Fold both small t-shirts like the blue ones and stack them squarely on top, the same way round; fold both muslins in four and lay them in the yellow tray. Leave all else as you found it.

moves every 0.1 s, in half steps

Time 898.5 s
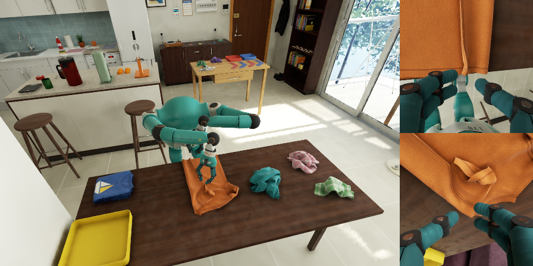C536 R497706438480593470590505457020t500481645i512518646m488518646e439657479 L479714505467594493408466481022t500520645i512481646m488481646e574666514

hold
hold
hold
hold
hold
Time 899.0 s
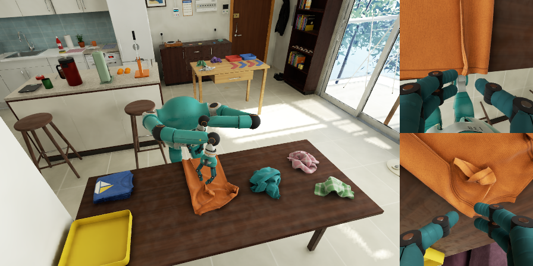C536 R498706438480593470590506457020t500481645i512518646m488518646e439657478 L479714505466594493408466481022t500520645i512481646m488481646e574666514

hold
R490504492504488493500 L530494491502498492500t500503500i500498500m500497500
R480508487509478487500 L559488480504496484500t500505500i500495500m500495500
R473510483511474483500 L569484474505496482500
R475510484511472483500 L569484474505496482500i500497500
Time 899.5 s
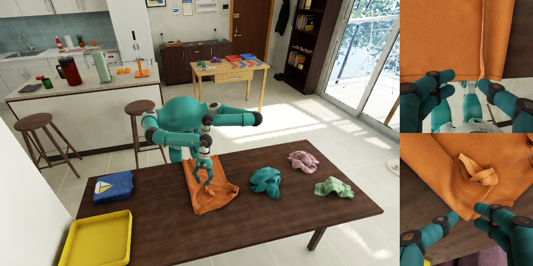C536 R494708435493596474596499471020t500481645i512518646m488518646e429658474 L491711501476597495406476478031t500525645i512477646m488477646e577664518

R475510484510472485500 L568486476503496481500
R475510484510472485500 L570486477503494481500
R476512482513472484500 L570486477505494482500
R476512482513472484500 L569486474506496481500e513482521
R476512482511474483500 L569486474504496480500
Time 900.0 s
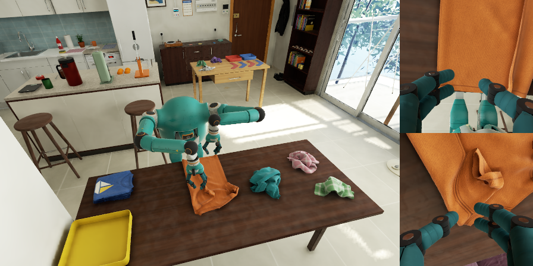C536 R488710431513598485599486497020t500481645i512518646m488518646e414663470 L510708494493600499404493473032t500525645i512476646m488476646e582660525

R477512483509474484500 L566488472503494481500
R484516484506480489500 L550502447503492481500
R493520484505486496500 L530518421503492479500
R498524483504490497500 L522524407503492479500
R498526483502492496500 L520524406501490478500e451502448
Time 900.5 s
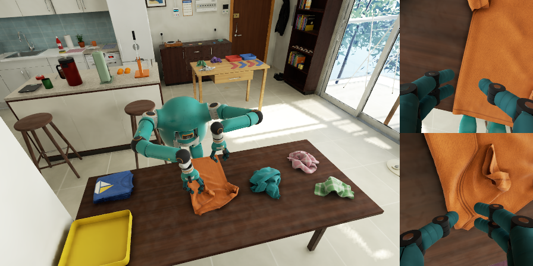C536 R486715427522597492597479511020t500481645i512518646m488518646e409668469 L522710476511599503407511466032t500525645i512476646m488476646e578661519

R497524485500492496500 L520524406501490478500e443486450
R499522486502490496500 L518524405501490478500e440492451
R497524485502490496500 L519524403500490479500e435492453
R500522484502490496500 L519524403500490479500e428492453
R497524485501490498500 L519524403498490478500e420502451
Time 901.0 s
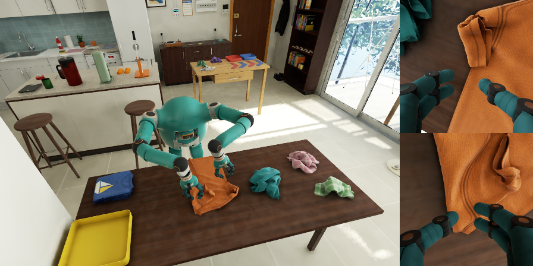C536 R485721422526597496595475519020t500481645i512518646m488518646e410673469 L528716451530595507415530457032t500525645i512476646m488476646e561659506

R498520487499492497500 L518522409500492479500
R498514492501496498500 L512516445498496487500
L503506479
R502500501
hold
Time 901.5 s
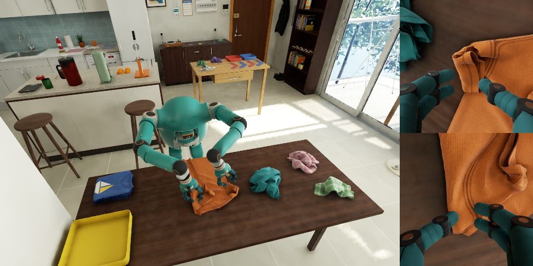C536 R485724421527596497594474522020t500481645i512518646m488518646e411675469 L530719442536593508418536455032t500525645i512476646m488476646e550661500

hold
hold
hold
L500502500
hold
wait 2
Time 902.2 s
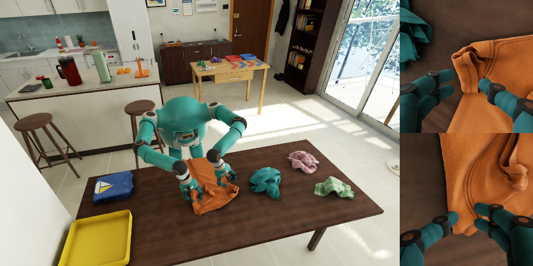C536 R485724421527596497594474522020t500481645i512518646m488518646e411675469 L530719441536593507418535455032t500525645i512476646m488476646e550661500

R502504501500500509500 L502506501498492512500t500499500i500501500m500501500
R506510501500500516500 L505516503494484524500t500496499i500504499m500504499
R510512503500500521500 L509520505491482529500t500499500i500501500m500501500
R507512504500502521500 L507518504491482529500t500495499i500504499m500504499
R507512504500502521500 L504518505492480532500t500501501i500499501m500499501
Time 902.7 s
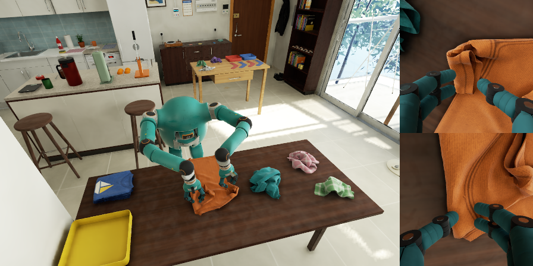C536 R486727421514599497597487521020t500481645i512518646m488518646e420674470 L531723442517598505419517443027t500523645i512478646m488478646e559664504

R507510504500502521500 L504518505493482530500
L505510503495490518500
R500502500500500504500 Li500499500
hold
L498502499500500500500
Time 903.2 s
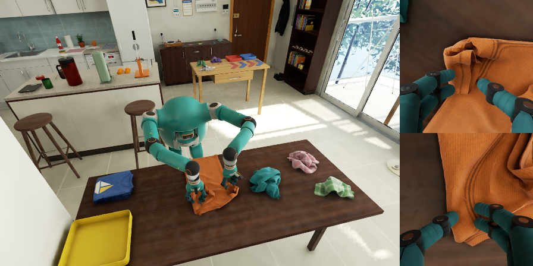C536 R486728422504600497598497520020t500481645i512518646m488518646e427674471 L531725443503600502423503436029t500524645i512477647m488477647e566667507

hold
L502500501
R502500501
R503502499
hold
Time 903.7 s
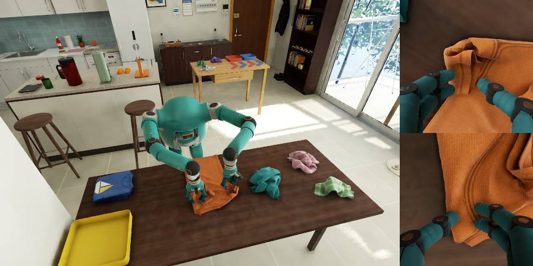C536 R487728422504600497598496520020t500481645i512518646m488518646e427674471 L531725443503600502423503436029t500524645i512477647m488477647e566667507

hold
hold
hold
R500508500 L500512500
R500514500 L500522500
R500518500 L502528501
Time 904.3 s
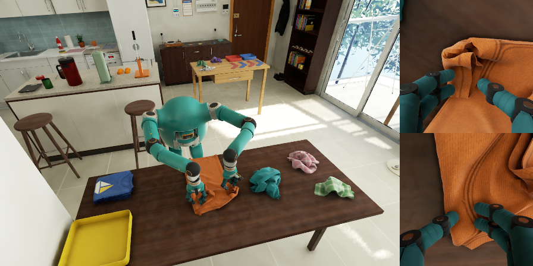C536 R487730422504600497598496520020t500481645i512518646m488518646e428675471 L531728443503600502423503436029t500524645i512477647m488477647e566668507

R500518500 L502524501
R499512502 L501514503
L500506500
R500510500i500500501
Rm500501501
